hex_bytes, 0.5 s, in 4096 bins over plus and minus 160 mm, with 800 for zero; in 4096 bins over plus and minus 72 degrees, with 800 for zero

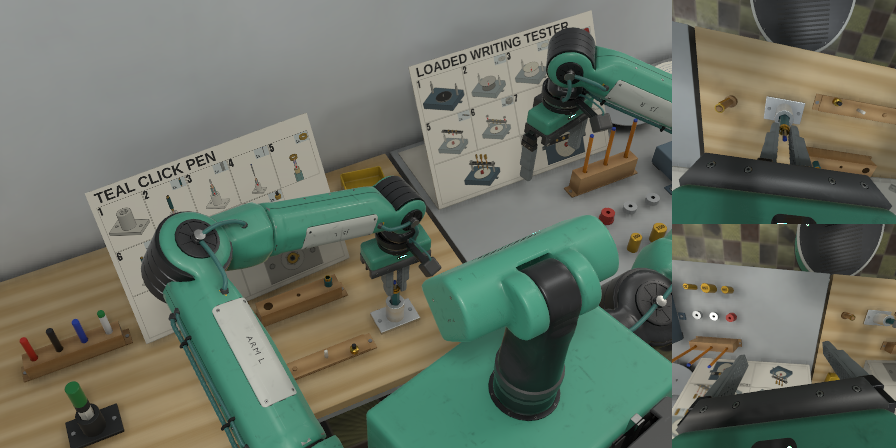R 323 965 1011, 0 100 0, -79 0 -61, 110. L 46 1120 860, -1 100 0, -92 -1 -40, 15. Camera 2035, -4 74 67, 100 5 0

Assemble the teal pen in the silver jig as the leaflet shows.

800800800800800800000805801800800800800BF2
